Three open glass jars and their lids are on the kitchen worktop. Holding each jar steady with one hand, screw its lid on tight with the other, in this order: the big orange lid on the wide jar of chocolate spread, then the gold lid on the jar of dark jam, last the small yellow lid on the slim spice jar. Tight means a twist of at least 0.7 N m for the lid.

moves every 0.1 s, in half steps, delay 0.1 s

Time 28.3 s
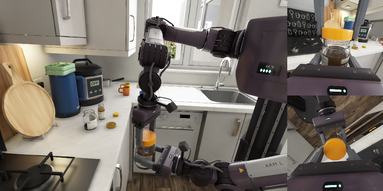C519 R508580362500600500443500418072e517484430 L503595365410500544544500590075e619547310

hold
hold
R503504500
R503510500e499500493
R504512502e499500493
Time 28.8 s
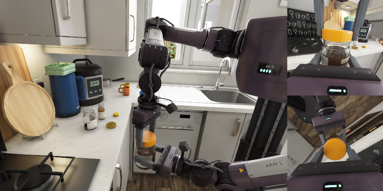C519 R508582362500600500443500418072e517484430 L503595365410500544544500590075e619547310

R504510499500506500500
R504506499500534500500
R503502500498564501500
R501500502498586501500
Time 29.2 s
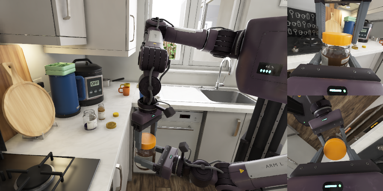C519 R508583362500600500425500434072e517486430 L503595364410500544544500590075e619547310

R503500500500600500500
R503500500500604500500e499508496
R503500500498604501500
R503500500498604501500
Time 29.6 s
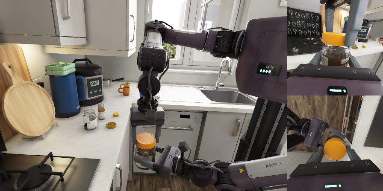C519 R508583362500600500400500505072e517488430 L503595364410500544544500590075e619547309

R503500500498604501500
R503500500498604501500e499500493
R503500500498606501500
R503500500498606501500
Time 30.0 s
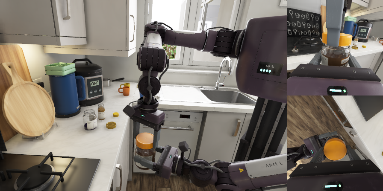C519 R507583362500600500434500576072e516489431 L503595364410500544544500590075e619546310

R503502500500604500500e499502496
R503500500498604501500e500492494
R503500500498602501500
R503500500498604501500e500504500
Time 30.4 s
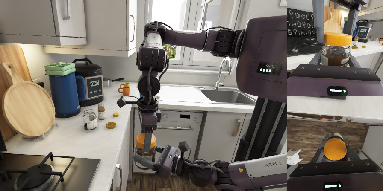C519 R508583362500600500508500600072e516489431 L503595365410500544544500590075e619547310

R503498500498604501500e500494494
R503498500498604501500
R503498500498604501500
R503500500498602501500e500498497
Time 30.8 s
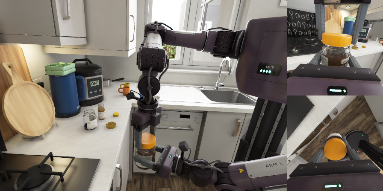C519 R508583362500600500577500563072e517490431 L503595365410500544544500590075e619547309

R503500500498602501500e501488492
R503498500501604502500
R504498499501604502500
R503500500498602501500e500498497
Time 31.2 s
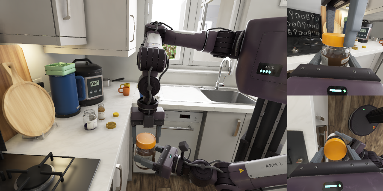C519 R508583362500600500599500489072e516490431 L503595365410499544544500590075e619547309

R503498500498600501500 Le494494505
R503496500500584503500
R503498500500566500500
R503500500500540500500
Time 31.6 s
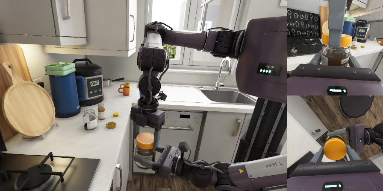C519 R508583362500600500576500436073e517489431 L503595365412500548548499588075e618546309

hold
hold
R503498500500518500500
R504498502500520500500
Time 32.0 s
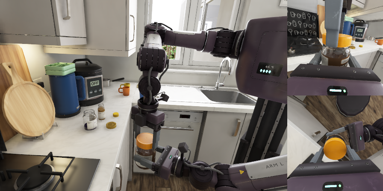C519 R508583362500600500574500432072e516490431 L503595365413500549549499587075e618546309

R503498500500520500500
R503498500500518500500
R503498500500518500500
hold
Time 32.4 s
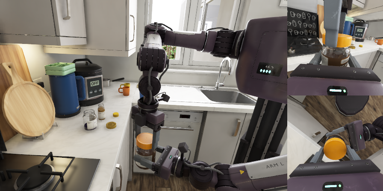C519 R508583362500600500571500430072e517490431 L503595365413500549549500587075e618546309

hold
R504498502500530500500
R504498502500542500500
R503498500502536499500
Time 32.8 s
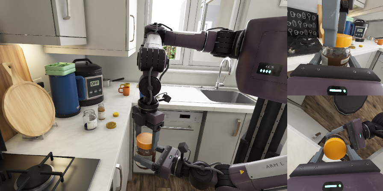C519 R508583362500600500563500423072e517490432 L503595365413500550550500587075e618545309

hold
hold
hold
R503498503500500503526
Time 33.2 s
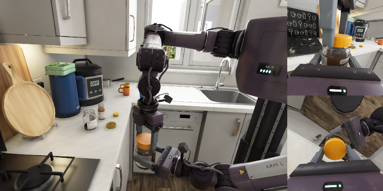C519 R508583362500600500560500420072e516491431 L503595365413500549549500587076e618546309

hold
hold
R503498500500508500500
hold
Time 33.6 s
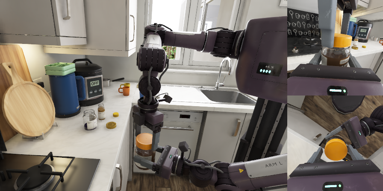C519 R508583362500600500561500420098e517491432 L503595364410500544544500590076e619547310

hold
R504498499500498500500
R504496499500482500500
R506496500501460502500e499490490
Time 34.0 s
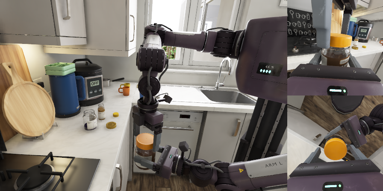C519 R508583362500600500565500424098e516491432 L503595364410500544544500590076e619546310

R506496500501432502500
R503494500500412500500
R503494500500402500500e500486494
R503494500500398500500
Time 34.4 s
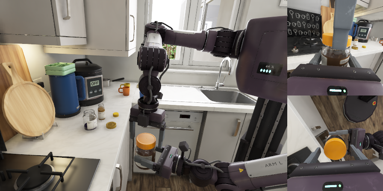C519 R508582362500600500597500477098e517488431 L503595365410500544544500590076e619546310

R503494500500396500500
R503494500500396500500e501486492
R506494500500396500500
R504494499500398503500
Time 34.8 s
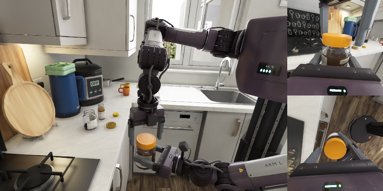C519 R508582362500600500584500554098e517484430 L503595365410500544544500590076e619546310

R503496500497404508500e503488503
R502498499492412515500
R502498499487422525500e506512540
R502498499484430530500
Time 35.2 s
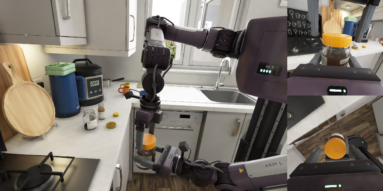C519 R507582362490599492530511595098e518484436 L503595364410500544544500590076e619546310

R502498499486432536500
R500498497487434540500e515524556
R500498494492436542500
R500498497495438546500
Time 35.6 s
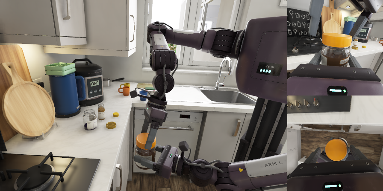C519 R507582361471592473475520595098e521488449 L503595365410500544544500590076e619546310

R500496497498440549500e524540561
R502496499500446548460
R503496500502460538460
R503496500502472527460
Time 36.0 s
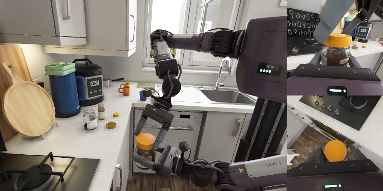C519 R506581361455579458436504577098e527495460 L503595365410500544544500590076e619546310

R503498497502484514500
hold
R504498499500500500460
R503498500500500500460
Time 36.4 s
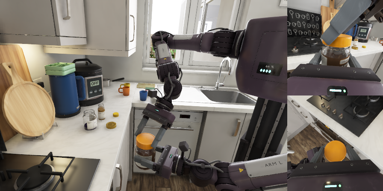C519 R506581360453577456431499572072e528496462 L503595365410500544544500590076e619546310

R504498502500500500490
R504498502500500500490
R504498502500500500490
hold
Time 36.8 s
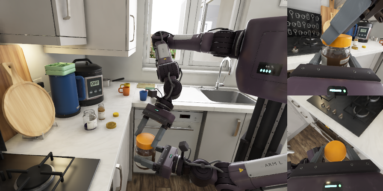C519 R506581361453576455431500572072e528496462 L503595365410500544544500590076e619546310

R504498499
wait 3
L503496500500500500528
hold
hold
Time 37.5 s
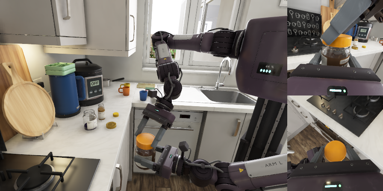C519 R506581360453576455431500572072e528496462 L503595365410500544544500590076e619546310

hold
hold
hold
hold
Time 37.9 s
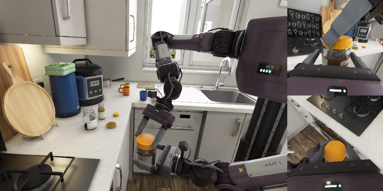C519 R506581360454577456431500572072e528496462 L503594365410500544544500590104e618546310

R503494500 L506498500
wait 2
R491496505498504501500 L520498493
R474496512498506501500 L541498483
R453498522500510500500 L563498469
